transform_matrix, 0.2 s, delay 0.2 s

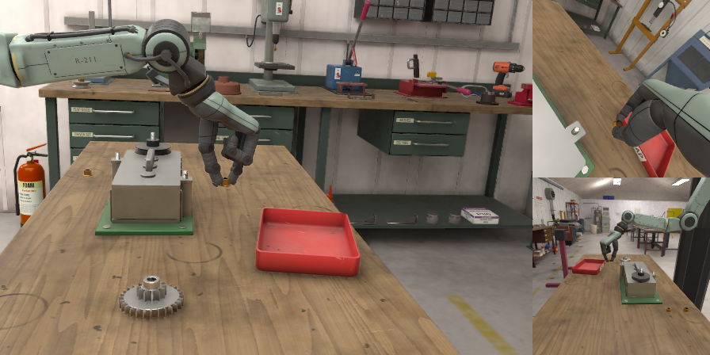R 296 -556 101, 0 1 -100, 64 -77 0, 2, tips 19 40 148, 21 70 150, 8 54 76, -14 52 67. Base. Camera -639 -775 364, 95 15 -26, 17 -98 6
matrix: 0.766 0.642 0.002 0.296 0.642 -0.766 0.006 -0.556 0.005 -0.004 -1.000 0.101; gripper: 0.002; thumb: 0.019 0.040 0.148; index: 0.021 0.070 0.150; middle: 0.008 0.054 0.076; ring: -0.014 0.052 0.067
base: 0.000 0.000 0.000

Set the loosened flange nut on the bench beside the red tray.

matrix: 0.913 0.407 0.004 0.295 0.407 -0.914 0.003 -0.562 0.005 -0.001 -1.000 0.064; gripper: 0.000; thumb: 0.021 0.052 0.144; index: 0.023 0.058 0.146; middle: 0.008 0.054 0.075; ring: -0.014 0.051 0.068
